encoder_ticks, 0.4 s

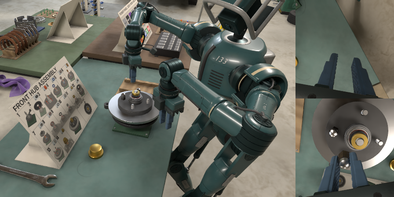R joints 108 45 -96 114 -75 92 -109, 398 -162 235, 0 0 -100, 3 100 0, 18. L joints 105 48 -88 120 -75 96 -91, 369 169 244, -1 0 -100, -28 96 1, 25. Torso joints 404. Base. Camera 679 826 845, -28 -77 -57, -95 30 6
3281,2558,958,3347,1194,3090,805,18,3238,2598,1045,3416,1197,3144,1015,25,404,0,0,2048

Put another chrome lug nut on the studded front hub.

3228,2458,996,3390,1170,3068,433,0,3239,2598,1045,3416,1197,3144,1016,25,404,0,0,2048
